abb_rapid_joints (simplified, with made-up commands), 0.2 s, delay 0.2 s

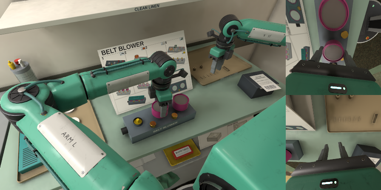R joints 81 67 -73 119 -89 99 49, 486 -338 121, -1 0 -100, 5 -100 0, 34. L joints 96 23 -95 116 94 -86 -15, 452 18 94, 0 0 -100, -95 30 0, 67. Torso joints 553. Base. Camera 96 294 610, 62 -35 -70, -52 -85 -4
T_ROB_R: MoveAbsJ [80.8,67.1,-73.0,119.2,-88.6,99.2,48.7], v10, fine, tool0;
T_ROB_R: g_MoveTo 34.2;
T_ROB_L: MoveAbsJ [96.0,23.1,-94.6,115.9,93.7,-85.6,-15.2], v10, fine, tool0;
T_ROB_L: g_MoveTo 67.3;
Set_torso [553.5];
Set_base [0.0,0.0,0.0];

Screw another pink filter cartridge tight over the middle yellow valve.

T_ROB_R: MoveAbsJ [80.7,67.1,-73.0,119.2,-88.7,99.2,48.6], v10, fine, tool0;
T_ROB_L: MoveAbsJ [94.6,23.1,-93.4,115.9,92.8,-86.7,-70.9], v30, fine, tool0;
T_ROB_L: g_MoveTo 62.4;
Set_base [0.2,-0.1,0.0];
